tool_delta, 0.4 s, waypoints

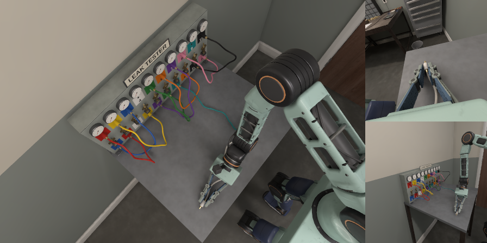R 0 916 33, -50 56 -66, -79 0 61, 13. Base. Camera 938, -9 93 36, 100 10 0

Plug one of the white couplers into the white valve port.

R510500494499500500487 B500500500
